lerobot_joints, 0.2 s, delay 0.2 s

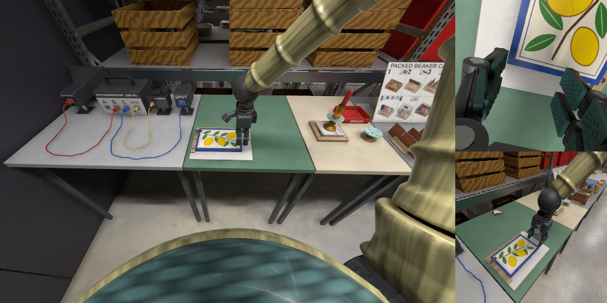R joints 146 17 22 121 -53 -35 -27, 648 -148 87, 12 -2 -99, 98 -16 12, 60. Torso joints 529. Camera 128 -11 576, 66 -9 -74, -14 -99 0
{"j1.pos": 145.9, "j2.pos": 16.8, "j3.pos": 21.8, "j4.pos": 120.9, "j5.pos": -52.8, "j6.pos": -35.5, "j7.pos": -27.0, "grip.pos": 53, "t1.pos": 529.3}

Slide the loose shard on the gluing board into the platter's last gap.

{"j1.pos": 151.9, "j2.pos": 26.2, "j3.pos": 17.8, "j4.pos": 121.0, "j5.pos": -52.9, "j6.pos": -42.1, "j7.pos": -35.6, "grip.pos": 92, "t1.pos": 529.6}
